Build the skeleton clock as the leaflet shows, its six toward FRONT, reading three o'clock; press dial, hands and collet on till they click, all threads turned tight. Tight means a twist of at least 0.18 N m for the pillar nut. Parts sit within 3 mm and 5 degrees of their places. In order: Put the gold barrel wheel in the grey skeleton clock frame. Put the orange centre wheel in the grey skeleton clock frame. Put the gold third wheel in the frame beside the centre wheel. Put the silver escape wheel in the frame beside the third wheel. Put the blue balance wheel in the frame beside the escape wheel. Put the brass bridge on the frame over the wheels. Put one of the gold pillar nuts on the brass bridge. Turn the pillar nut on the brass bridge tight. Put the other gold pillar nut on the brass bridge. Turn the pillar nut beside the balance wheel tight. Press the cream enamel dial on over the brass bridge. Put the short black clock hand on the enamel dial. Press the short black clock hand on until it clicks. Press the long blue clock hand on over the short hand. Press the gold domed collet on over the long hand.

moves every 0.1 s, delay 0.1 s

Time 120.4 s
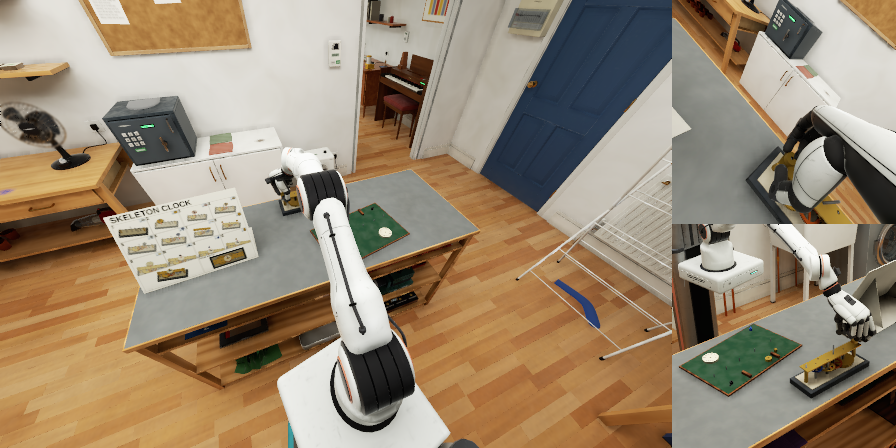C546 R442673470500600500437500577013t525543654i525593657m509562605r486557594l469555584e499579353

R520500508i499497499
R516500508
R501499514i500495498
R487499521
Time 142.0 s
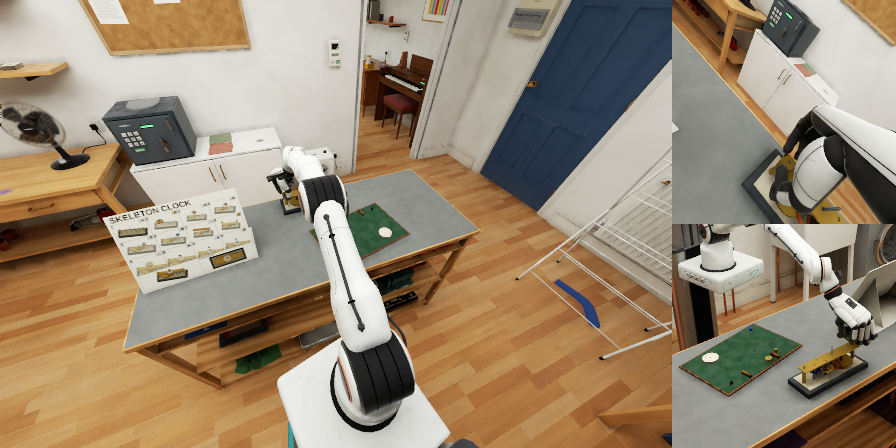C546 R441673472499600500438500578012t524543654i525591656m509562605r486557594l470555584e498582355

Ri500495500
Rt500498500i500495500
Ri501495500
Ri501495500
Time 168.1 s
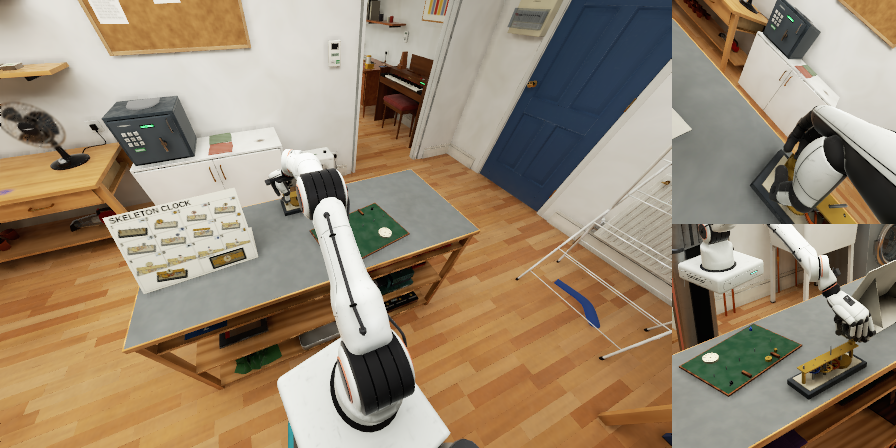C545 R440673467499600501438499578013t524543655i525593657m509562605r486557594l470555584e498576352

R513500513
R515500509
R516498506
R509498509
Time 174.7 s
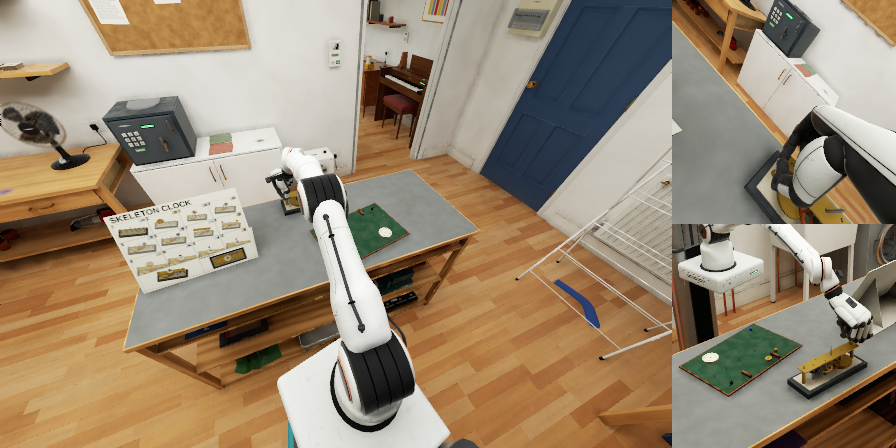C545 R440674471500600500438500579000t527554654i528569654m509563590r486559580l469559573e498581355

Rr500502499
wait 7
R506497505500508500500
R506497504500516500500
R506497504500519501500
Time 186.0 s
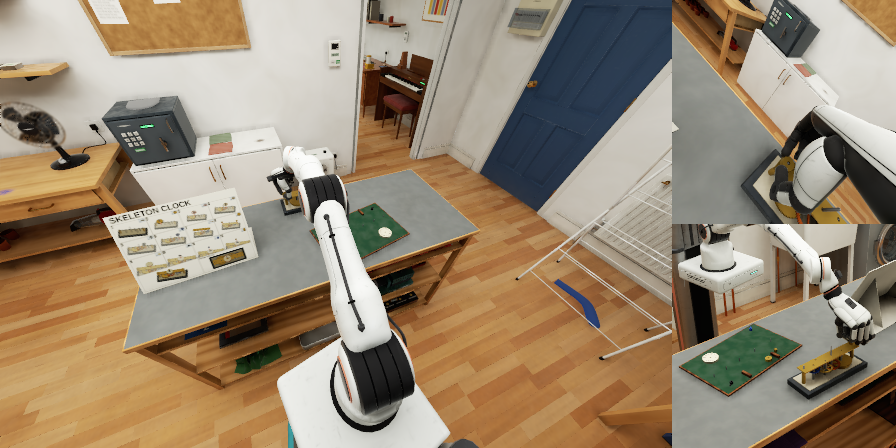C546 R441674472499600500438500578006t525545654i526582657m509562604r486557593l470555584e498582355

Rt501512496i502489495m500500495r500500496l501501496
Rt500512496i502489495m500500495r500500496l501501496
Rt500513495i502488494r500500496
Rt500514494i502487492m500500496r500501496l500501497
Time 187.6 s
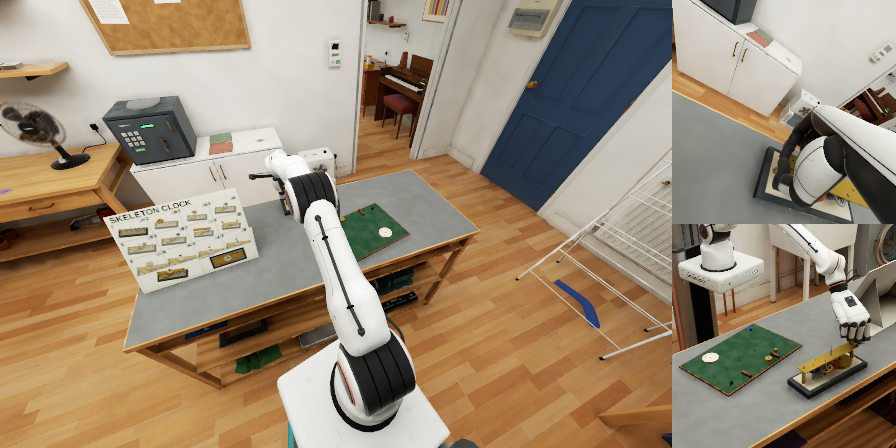C546 R440674471499600500488500599000t525556653i528570654m509564589r485561580l469559572e492577350

R507497501500520500500
R507498501500520500500
R508499500500518499500
R508502500500512499500
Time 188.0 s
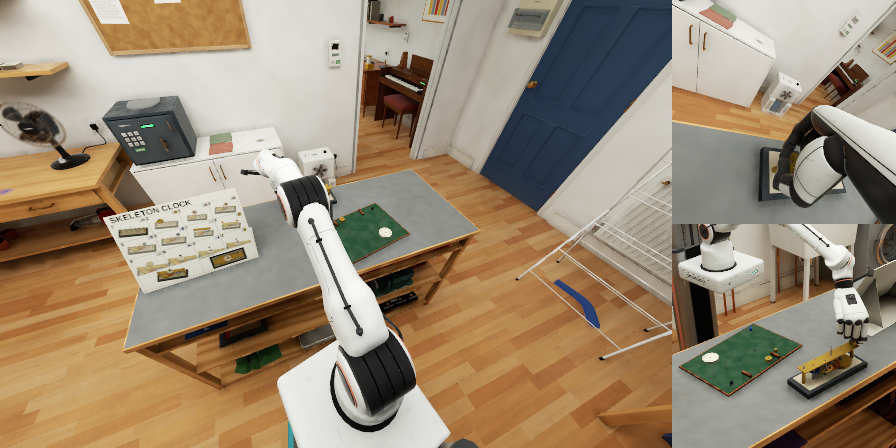C546 R440673471499600500515500599000t525556653i528570654m509564589r485561580l469559572e487580349

Rt503522488
hold
R502499500500500500500
hold
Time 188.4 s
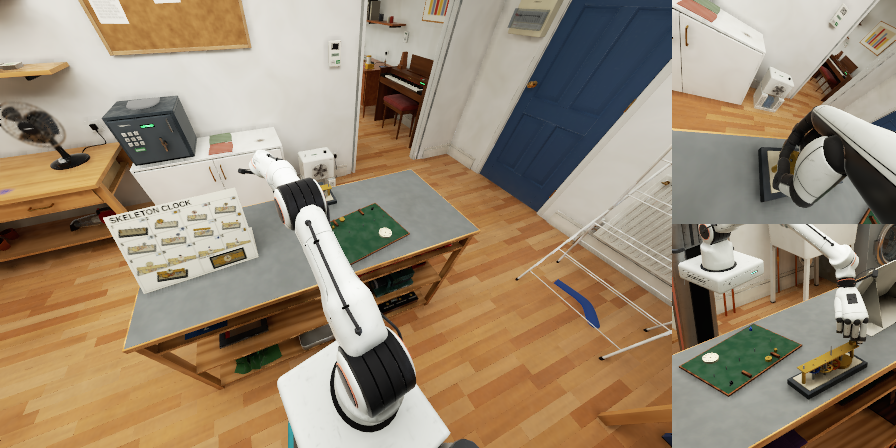C546 R440672471500600501519499598000t525556653i528570654m509564589r485561580l469559572e486582349

Rt502521488i503484488r500500499
Rt503520488i504484489
Rt503519488i504485489
Ri504486489r501501500l499500500
Rt502513491i503491492m500499502r501500502l500499502
R503498499t500498497i500507499m500501505r501498506l501498505
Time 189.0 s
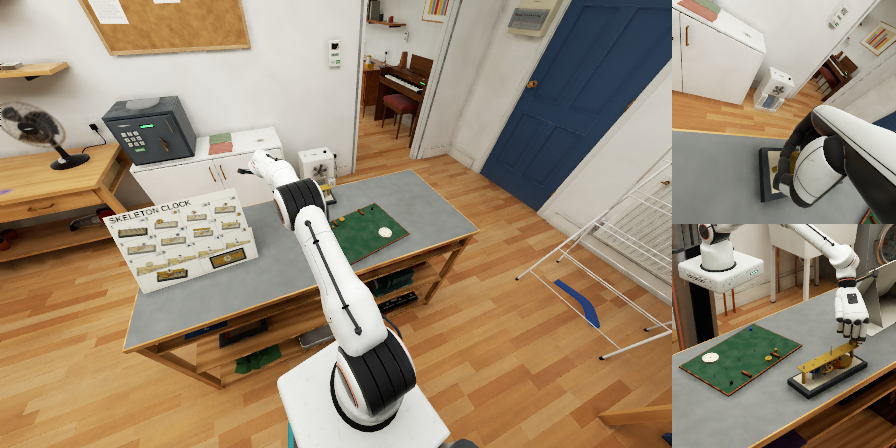C546 R439673471500600501519500598000t525556652i527571653m509564590r486561580l468559572e486582349

Rt499483503i498522503m500498512r500496512l501498507
Rt499480504i498525504m500499507r500498507l501497509
Rt499485503i497523505m500499505r499499503
R503499500t500495500i498510502m500499506r499500503l502498504
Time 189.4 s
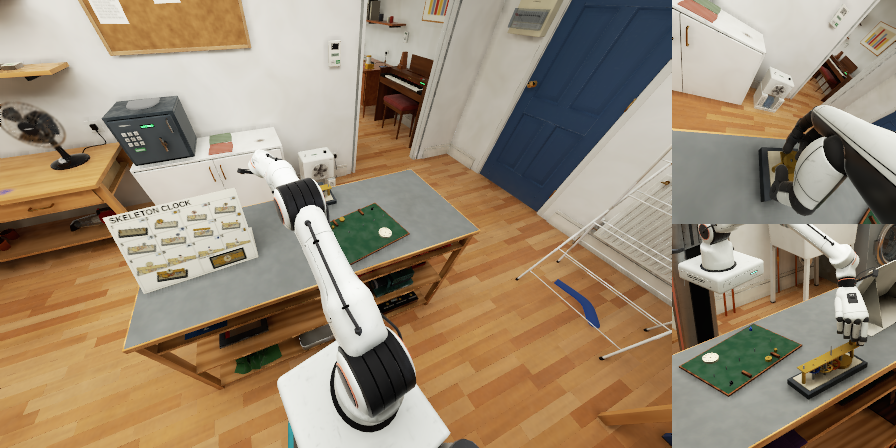C546 R440672471500600501519500598019t524538655i525596656m509563599r486558589l469555582e486581349

Rt500501500i499500501l501500502
Rt500502500i500496500r500500503
Rt500502500i500495499r500500502
Rt500502500
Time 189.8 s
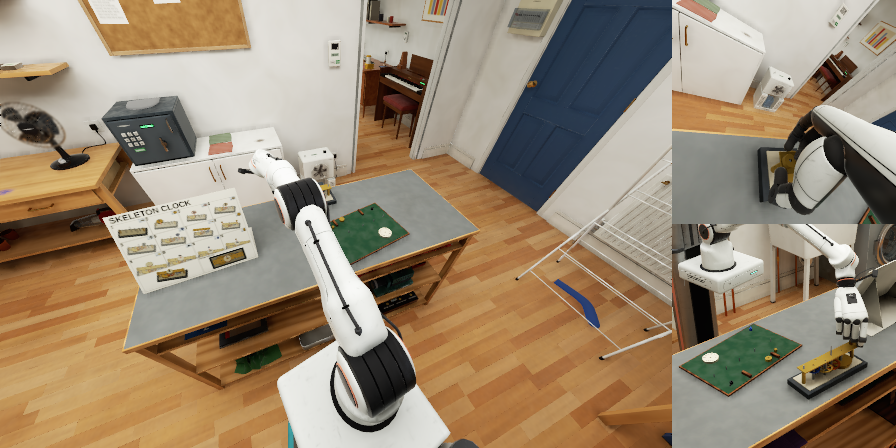C546 R440672471500600500519500598017t524539655i524595657m509562605r486557593l470555584e486581349

Ri500498500
Rr500500501
Rt500501500
R502500500500491500500
R505502500500479500500
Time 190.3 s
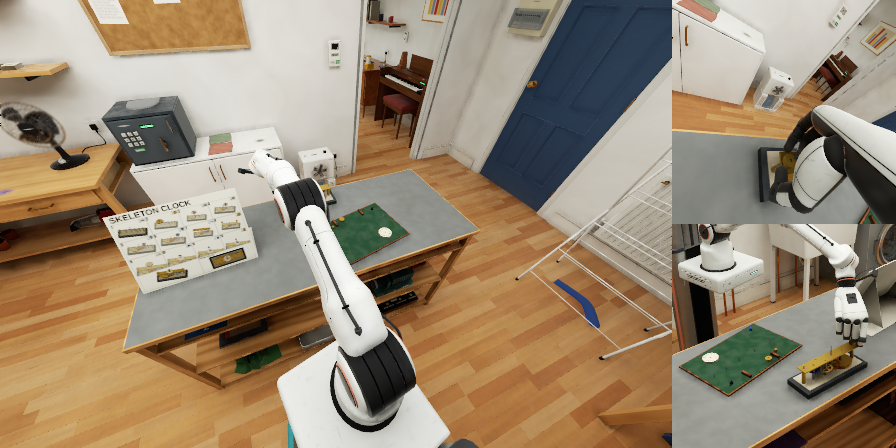C546 R440673472500600500514500599015t524541655i524593657m509562605r486557594l470555584e487581349

R506502500500473500500
R504501500500474501500
R502499501500476501500t500501500
R502498501500477501500
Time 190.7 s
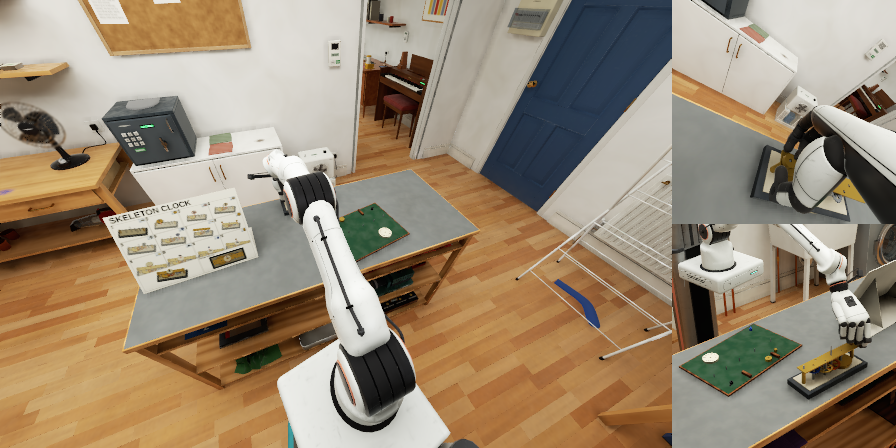C546 R441674472501600500476500597014t524541655i524593657m509562605r486557594l470555584e493578350

R501498500500478501500
R501499500500478502500
R500498501500477502500
R500498501500481502500
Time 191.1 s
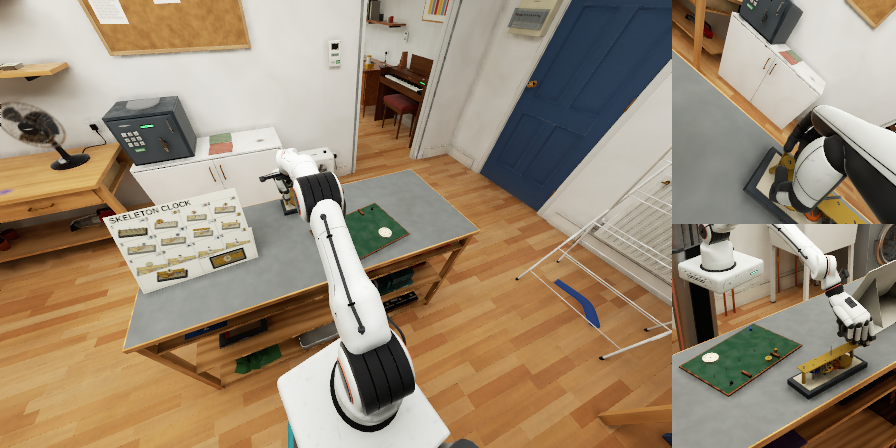C546 R441674472501600501445500583014t524542655i524593657m509562605r486557594l470555584e497580354

hold
hold
R501499499500500501500
hold
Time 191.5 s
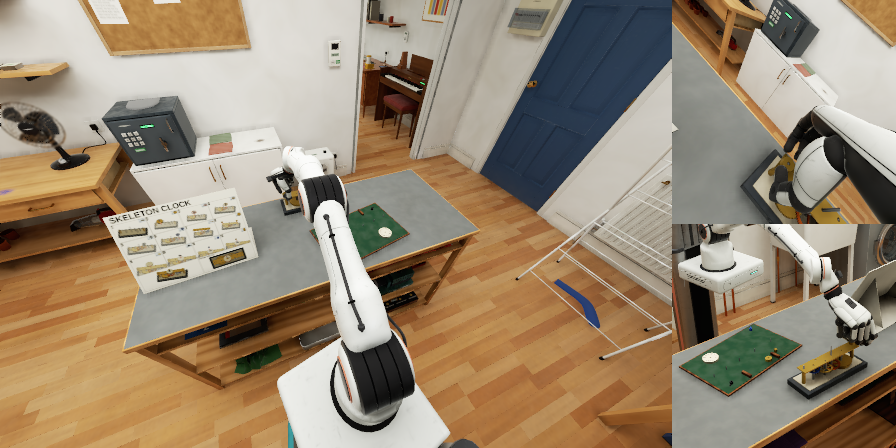C546 R441673472500600501438499579014t524542655i524593657m509562605r486557594l470555584e498582355

hold
R505499501
R509499503499500500500
R507499502
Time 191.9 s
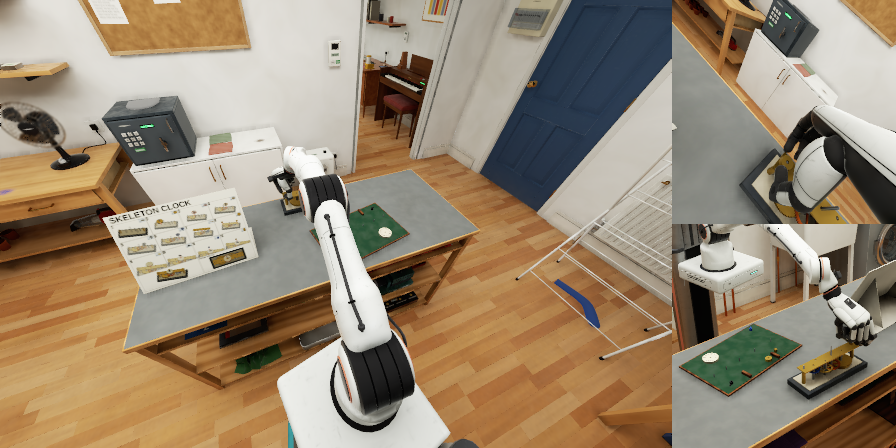C546 R443673473500600500438500579014t524542655i524593657m509562605r486557594l470555584e499582355

hold
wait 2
R501499499t500502500i500498500
Rt500504500i500496500
hold
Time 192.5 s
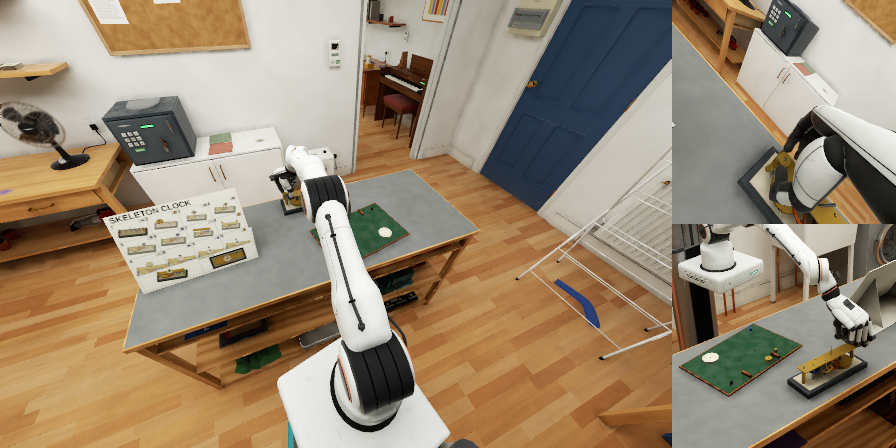C546 R443674473499600500438500578012t524543655i524592657m509562605r486557594l470555584e499583356

Ri501496500
Rt500497500i501496500
Ri501496500
Ri500499499
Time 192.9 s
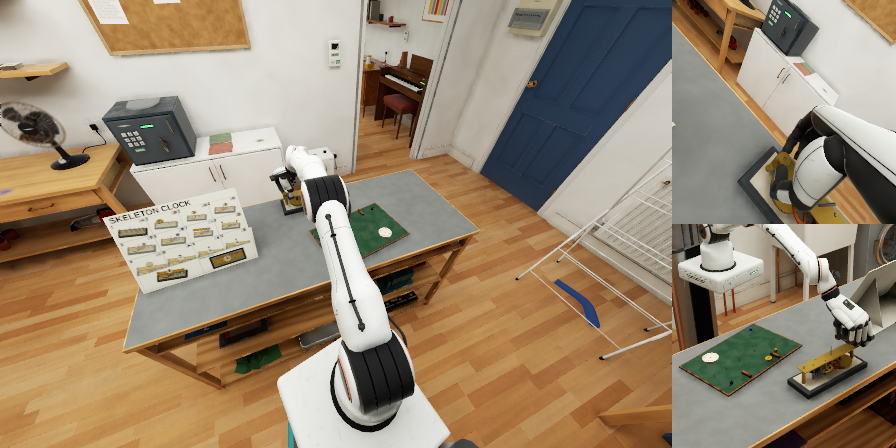C546 R443674473499600500438500578010t524543655i525588657m509562605r486557594l470555584e499583356

Rt501509497i501493496m500500498r500500498l501500499
Rt502519492i503485491m500500495r500500496l501501496
Rt503524489i504479488r500500496
Rm500500495r500500496l501501496
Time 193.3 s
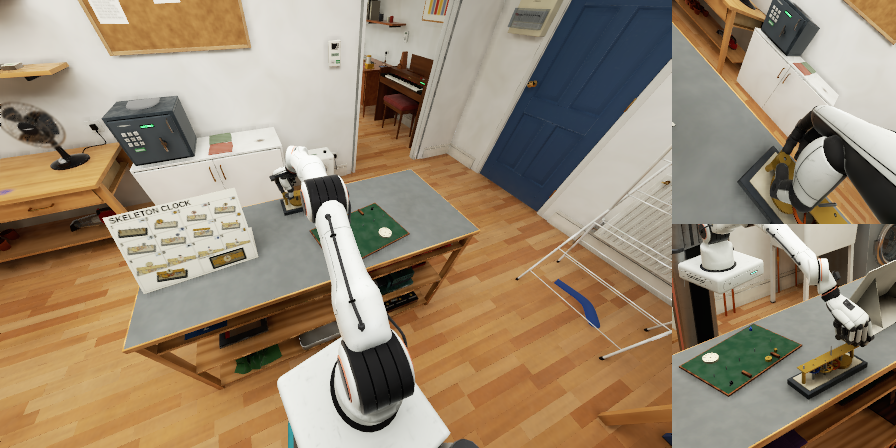C546 R443674473499600500438500578005t525547653i526585655m509562601r486557590l470556581e499583356

Ri503479489m500500495r500500496l501501497
Rr500500496l501501497
Rm500500496r500501496l500501497
Rm500500496r500501496l500501497
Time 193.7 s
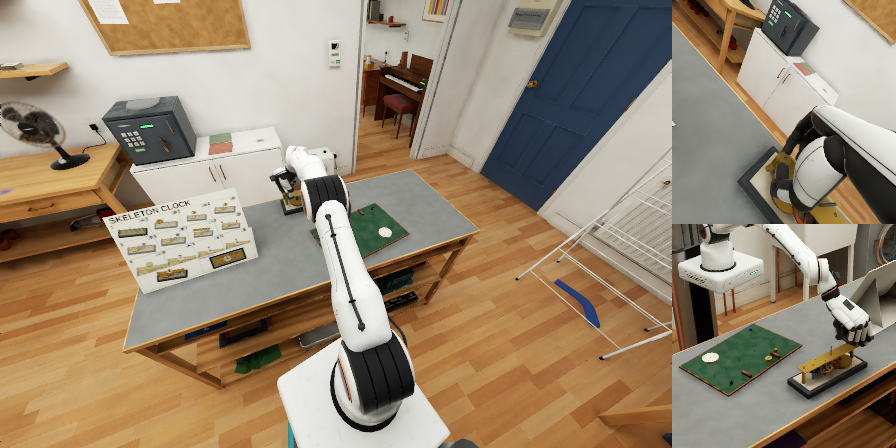C546 R443674473499600500438500578005t525547654i525585655m509562596r486558586l470557577e499583355

hold
Rm500501496r499501496l500501497
hold
hold
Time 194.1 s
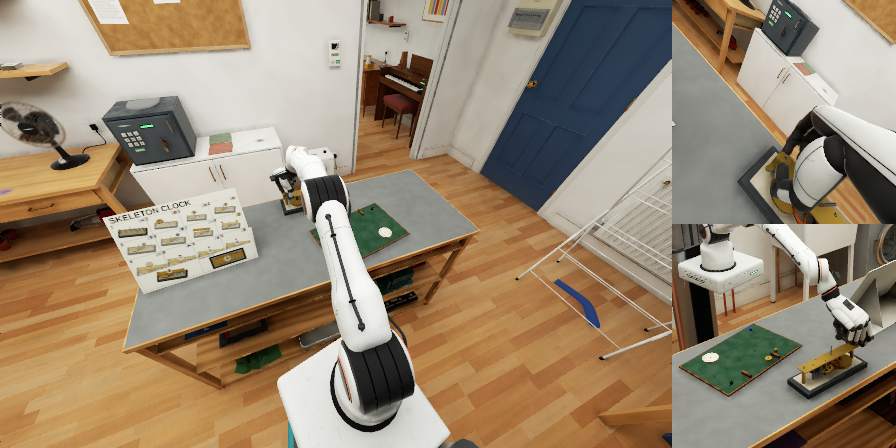C546 R443674473499600500438500578006t525547654i525585655m509563591r486559581l469559573e499583355

R500497499m500501498r500502498l500501499
hold
R499497500
hold
R500497499
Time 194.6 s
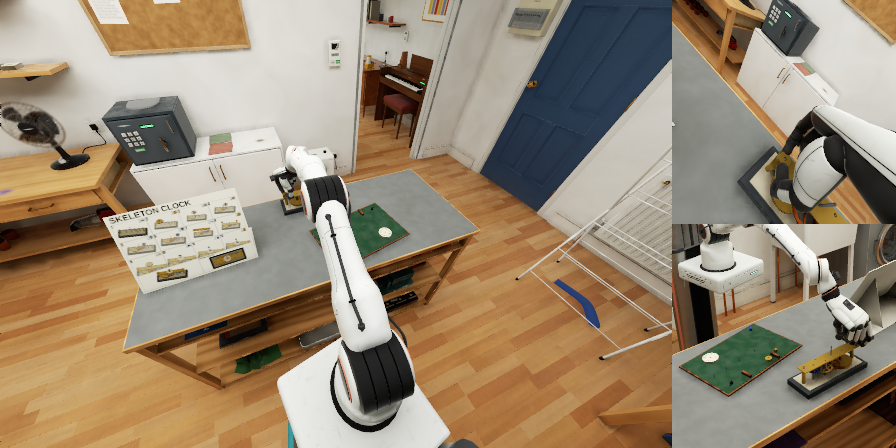C546 R443674473499600500438500578006t525546654i526585656m509564589r486560580l469560572e499583356

hold
R500497499500504500500
R500497499501512500500
R500497499501517499500
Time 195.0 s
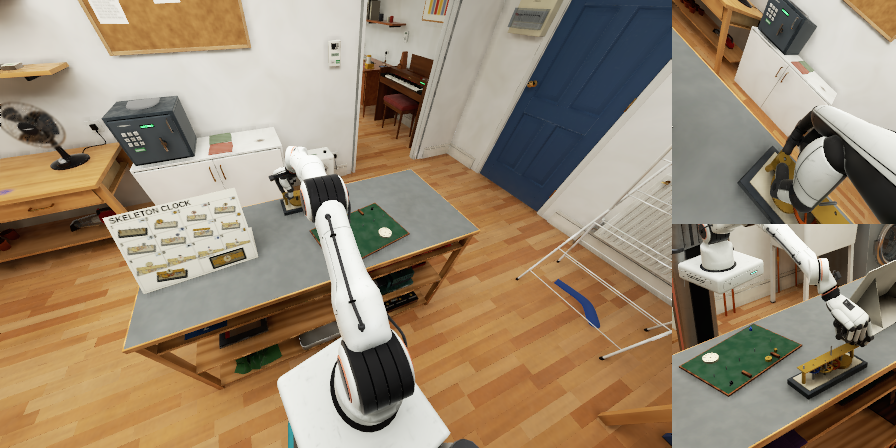C546 R443674473499600500444500583006t524546654i526585656m509564589r486560580l469560572e498581354

R500497499500519499500
R500497499500520500500
R501496499501520500500
R501496499501520499500
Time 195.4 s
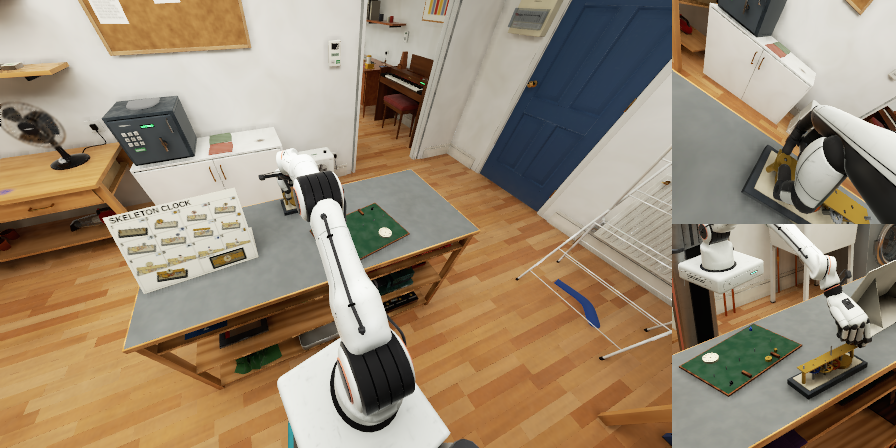C546 R443674473498600500470500595006t519546654i526584656m509564589r486560580l469560572e495577351

R501497499500520499500
R501496499500521499500
R502497499500521499500t511522490r500501499
R502496499500516499500
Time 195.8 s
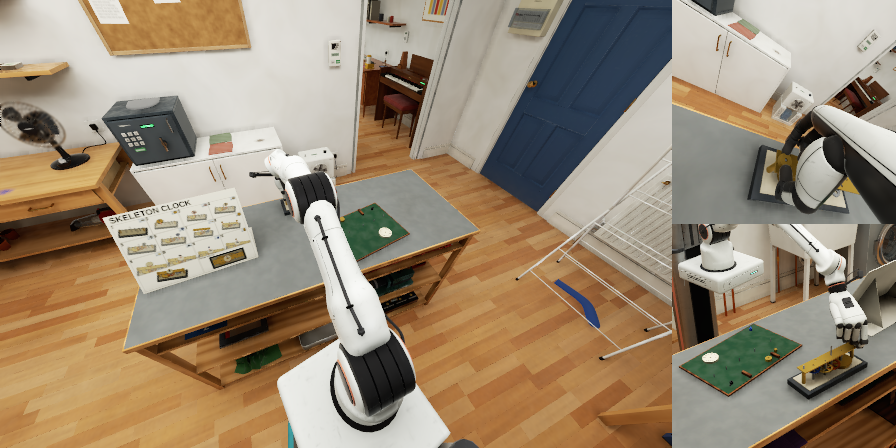C546 R443674473499600500499500600006t517547654i526584656m509564589r486560579l469560572e491578350

R502496499500508499500
hold
Rt513522489i503480489
hold
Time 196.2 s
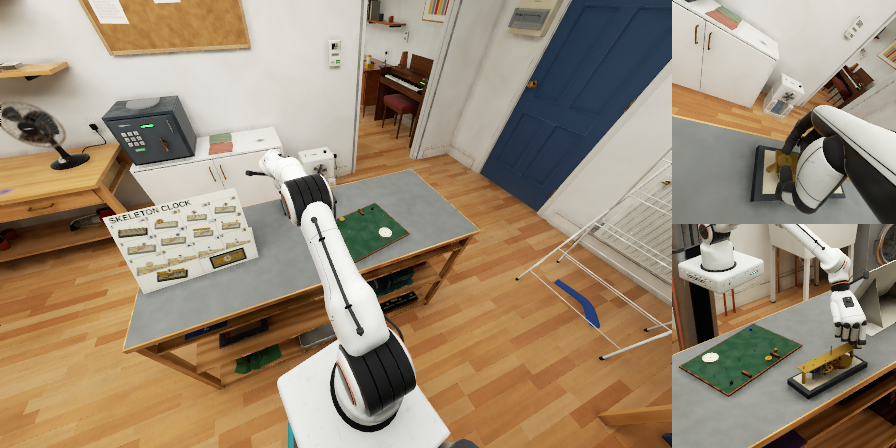C546 R444674473499600500505500600006t517547654i526584656m509564589r486561579l469560572e490579350

R502497499t507512495i501490495
R502498499t499500500i500499500
Rt500499500i500501500
Rt500499500i500501500
Rt501499499i500502499
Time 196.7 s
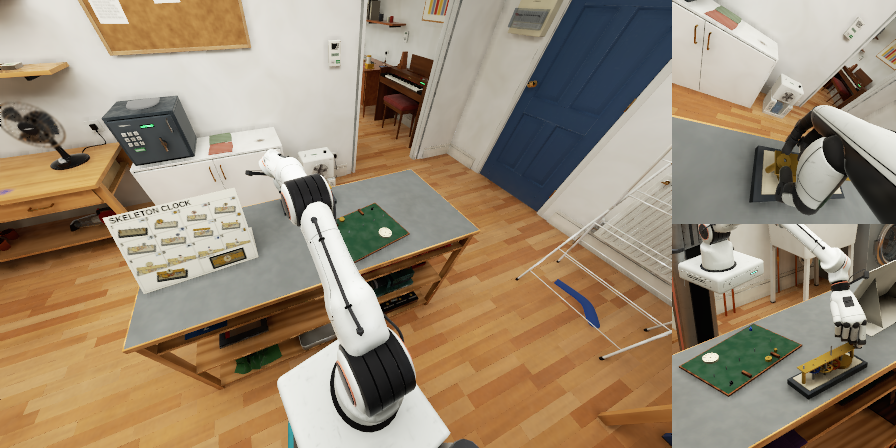C546 R444673473500600500505500600009t516544654i526586657m509564589r486561579l469560572e490579350

R500501498t500498499i500502499
Rt500497499i500503499
Rt500498500i500502500
Rt502500500i500502500m500499503r500499502l500499502
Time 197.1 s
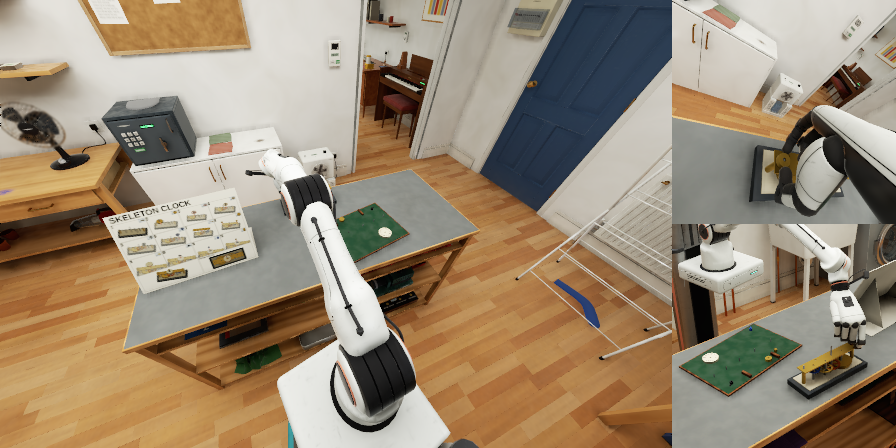C546 R444673473500600500506500600013t516542653i526589656m509564589r486561579l469560572e490579350

Rt504500501i499501501m500499508l500500504
Rt506501501m500497510r500497509l500498505
Rt505500501m500499510r500498506l501497508
Rm499500508r500496506
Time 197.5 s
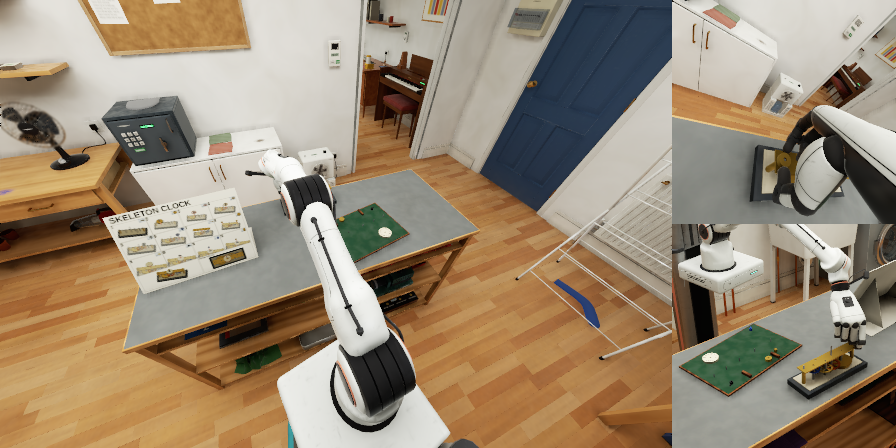C546 R444674473500600500506500600012t521542654i525590657m509561598r486558585l468558577e490579350

Rt502500500r500498504l501500503
Rm500501503r500499504l501500502
R501500499l501500502
Ri499500500m500500501r500501502
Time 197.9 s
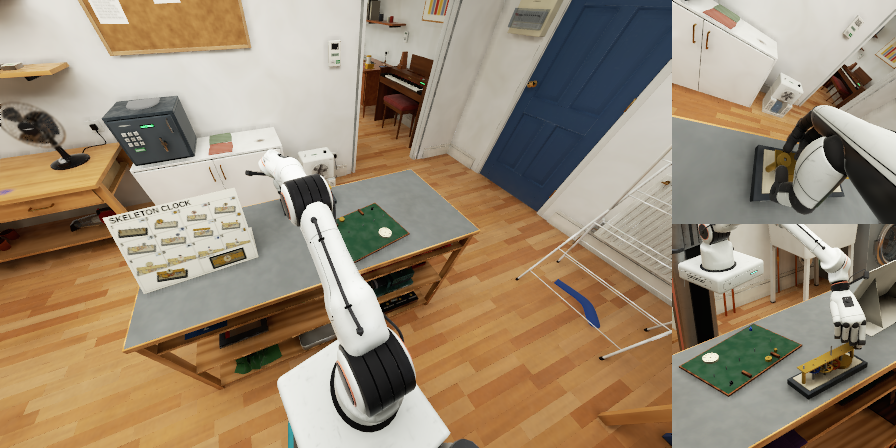C546 R444674473500600500506500600013t524542654i525591657m509562604r486556591l470557582e490579350

Rr500501502l500499501
Rl500499501
Rr500501502
R500497499t500498500i500503500
R500490499t500496500i500505500
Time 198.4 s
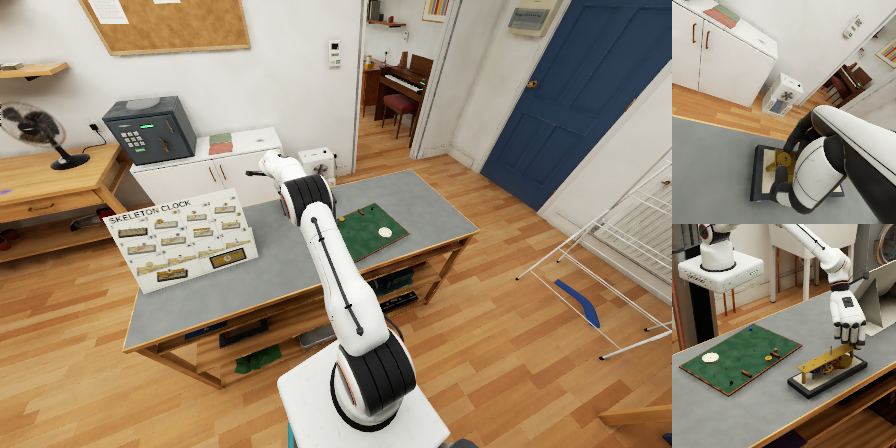C546 R444674473500600500506500600013t524542654i524591657m509562605r486557594l470555584e490579350

R502481498
R512477495500498500500
R524478492500495500500
R537486488500491500500
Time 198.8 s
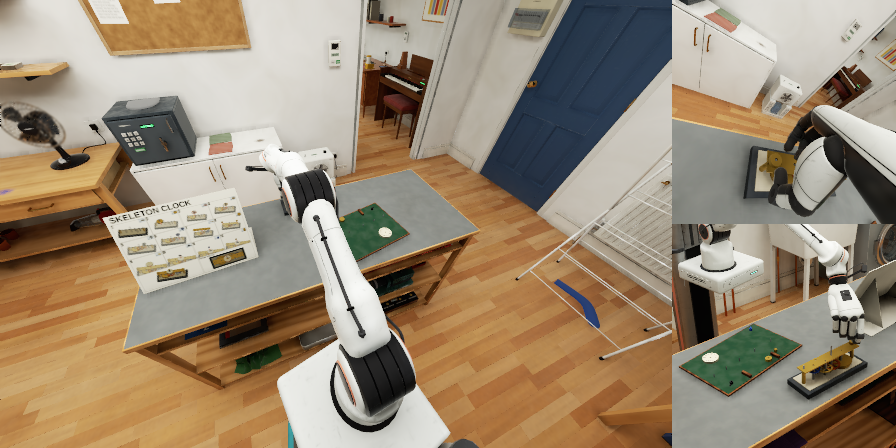C546 R448666471500600500502500600019t524538654i524595657m509562605r486557594l470555584e494572347

R546493484500488500500
R549497483500486500500
R546498484499486500500
R542500486499486500500
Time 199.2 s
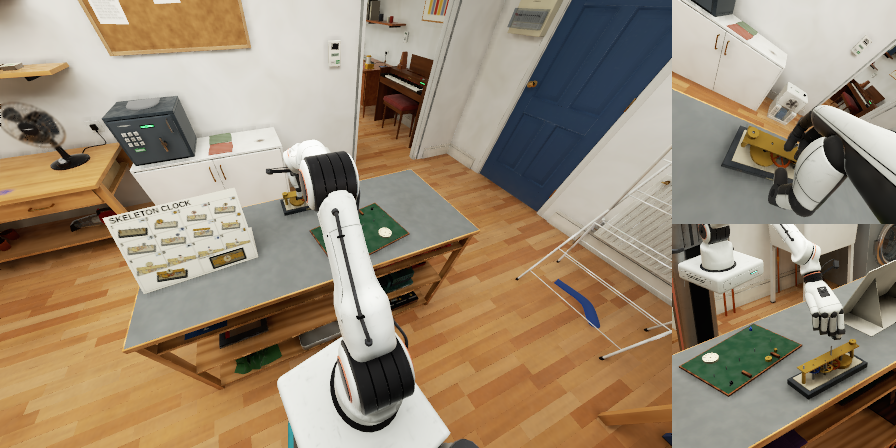C546 R467664465500600501483499598019t524538654i524596657m509562605r486557594l470555584e505559341

R540501487499486500500
R537500487499487501500
R536501487499487501500
R537502487499486500500
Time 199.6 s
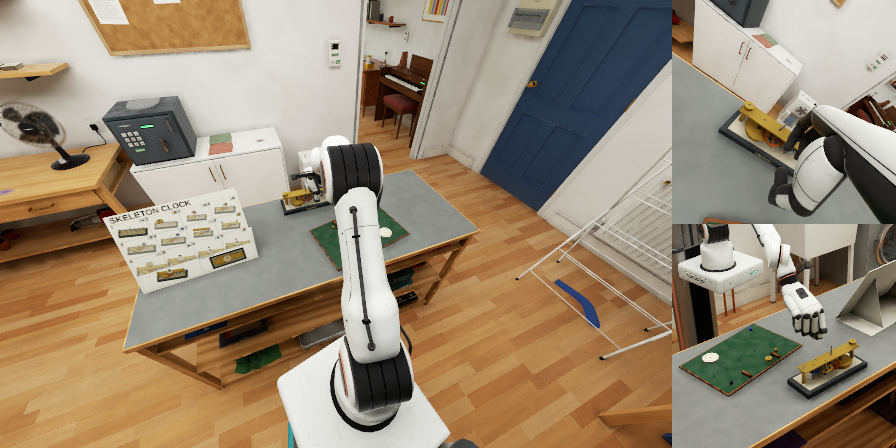C546 R483664459500600501463499593019t524538654i524596657m509562605r486557594l470555584e515554338

R538505486499485500500
R543508485499484501500
R545512484499484501500
R544519485499485500500
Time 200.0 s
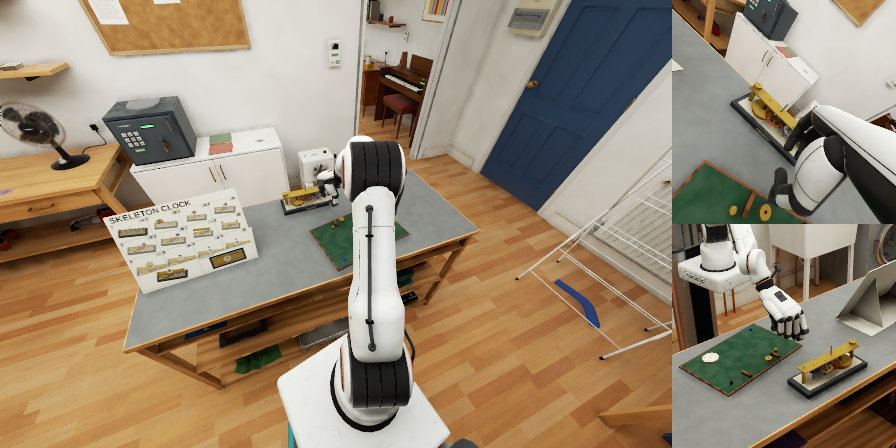C546 R501668453500600501442499582019t524538654i524596657m509562605r486557594l470555584e524554338

R539525486498486500500
R529529489498489501500
R517528493499492501500
R508525496500495500500
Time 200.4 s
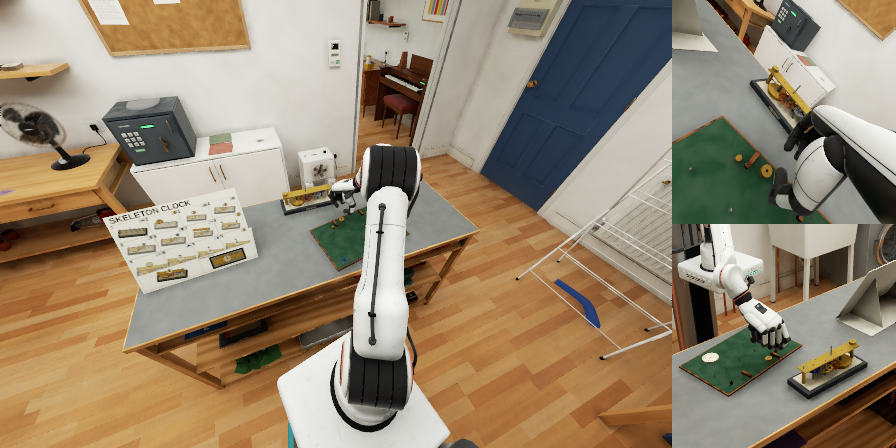C546 R513680449499600500429499570019t524538654i524596657m509562605r486557594l470555584e531559343

R503517498
R501507498
R501501498
R500499499500500500500
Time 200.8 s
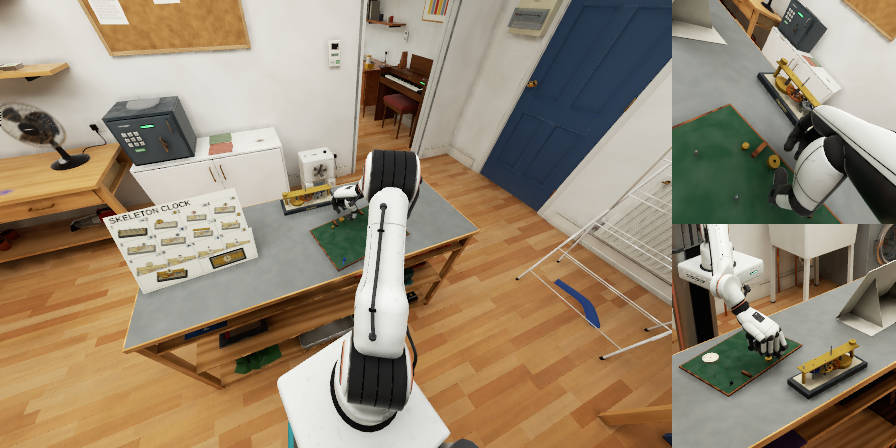C546 R514684449500600500428499569019t524538654i524596657m509562605r486557594l470555584e532561345

hold
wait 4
R499498499
hold
hold
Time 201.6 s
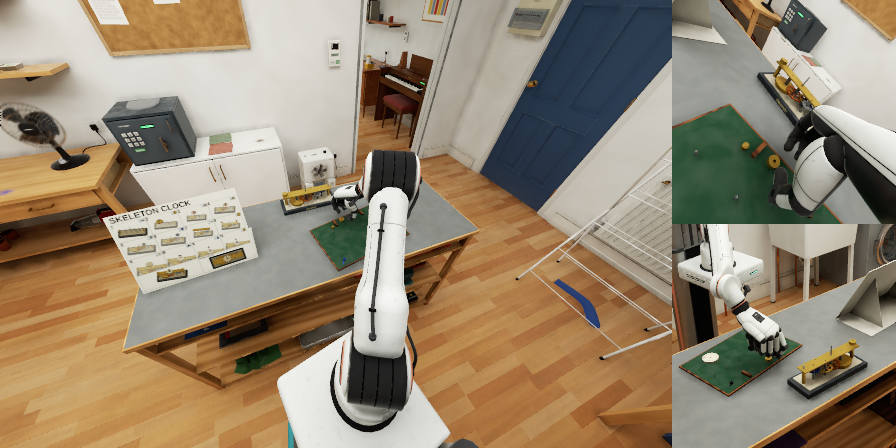C546 R514684449499600500428499569019t524538654i524596657m509562605r486557594l470555584e532561345

hold
R500500498
R499502498
R498503498
R497504497
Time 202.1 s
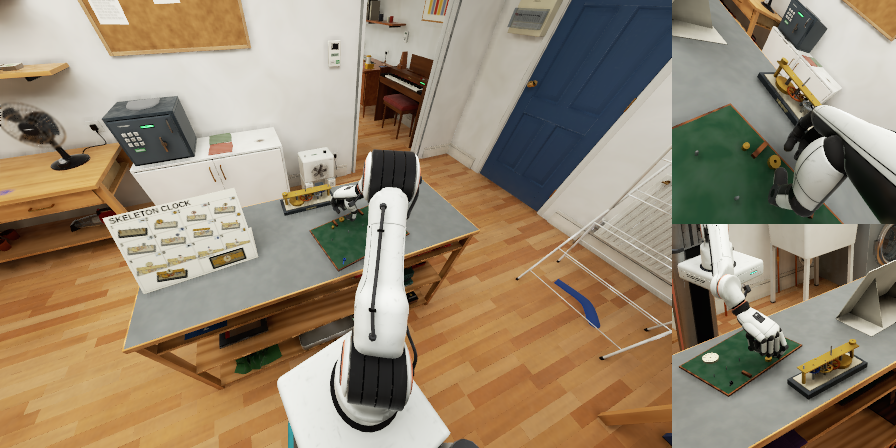C546 R514685449500600500428500569019t524538654i524596657m509562605r486557594l470555584e532562346

R497504497
R498504497
R499504498
R499505498
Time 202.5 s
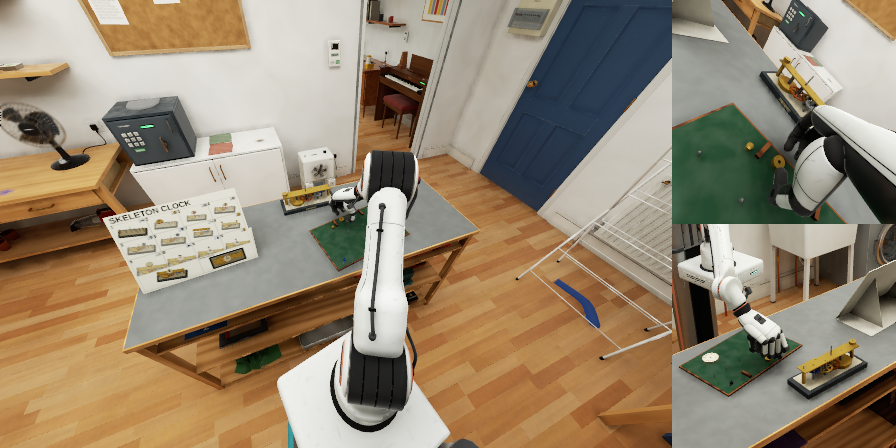C546 R513688448500600500428500569019t524538654i524596657m509562605r486557594l470555584e531562346

R499505499
R500505499
R500504499
R500504499
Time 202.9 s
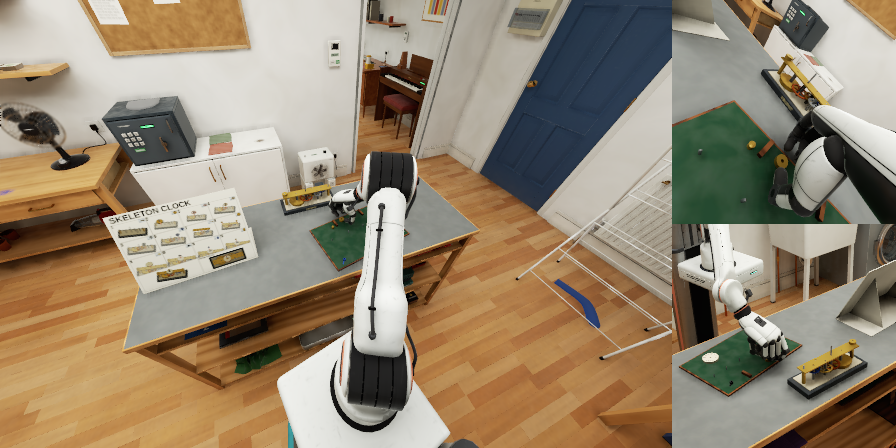C546 R513690448500600500428500569019t524538654i524596657m509562605r486557594l470555584e531563347

R500505499
R500505499
R500504499
R500503499i499500500
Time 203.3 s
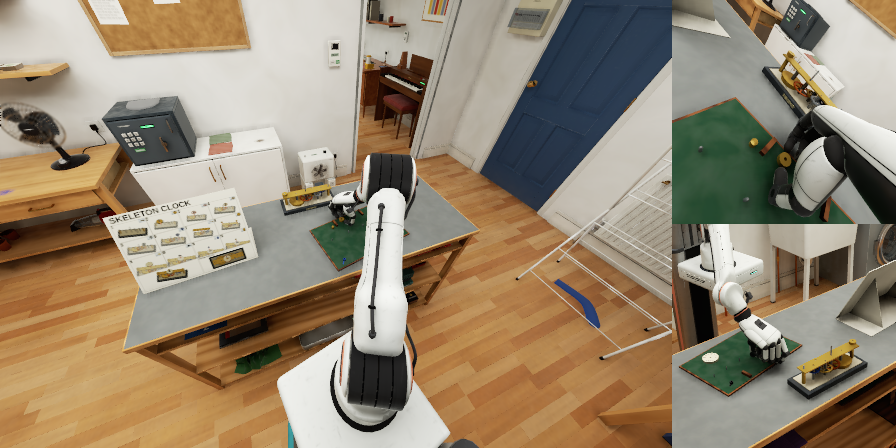C546 R513692448499600500428499569019t524538654i525595656m509562605r486557594l470555584e531565348

R500498499
hold
hold
hold
